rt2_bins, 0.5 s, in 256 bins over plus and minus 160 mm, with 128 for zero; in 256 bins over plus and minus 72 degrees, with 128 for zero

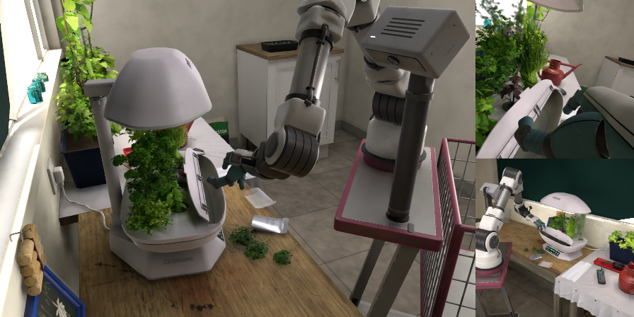R 587 345 184, 44 -1 -90, 51 -82 26, 30, tips 62 52 105, 18 119 113, 4 76 123, -11 50 103. Camera 273 991 588, 37 -83 -42, -92 -40 -3

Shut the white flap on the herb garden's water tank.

0 128 128 128 128 128 128 206 120 141 120 127 115 138 128 129 127 127 162 120
